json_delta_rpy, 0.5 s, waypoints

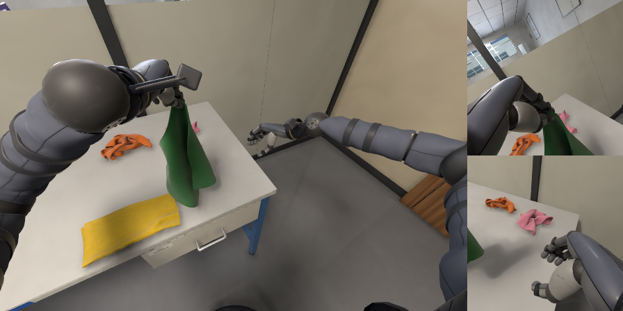R 613 -180 963, -5 52 -85, 91 36 17, 43, tips 15 18 124, 21 76 125, 4 76 125, -13 77 121, -28 79 109. L 522 41 1221, 49 -24 -84, -86 1 -50, 0, tips 15 -40 125, 22 -49 125, 4 -49 126, -12 -47 121, -28 -49 109. Base. Head -10 45. Camera 130 -14 1428, 70 -12 -71, -17 -98 0

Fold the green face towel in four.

{"right": {"position": {"x": -0.1, "y": 0.0, "z": 0.2}, "thumb": {"thumb_x": 0.1, "thumb_y": 0.2, "thumb_z": 0.0}, "index": {"index_x": 0.0, "index_y": -0.6, "index_z": 0.0}, "middle": {"middle_x": 0.0, "middle_y": 0.1, "middle_z": 0.0}, "ring": {"ring_x": 0.0, "ring_y": 0.2, "ring_z": 0.0}, "little": {"little_x": 0.1, "little_y": -0.6, "little_z": -0.4}}, "left": {"position": {"x": 0.5, "y": 5.8, "z": 35.4}, "rotation": {"roll": -1.4, "pitch": 0.2, "yaw": 0.1}, "thumb": {"thumb_x": 3.7, "thumb_y": -34.7, "thumb_z": -17.8}, "index": {"index_x": -2.8, "index_y": 17.5, "index_z": -8.1}, "middle": {"middle_x": 0.4, "middle_y": 9.9, "middle_z": -5.4}, "ring": {"ring_x": 0.0, "ring_y": -0.3, "ring_z": 0.0}}}
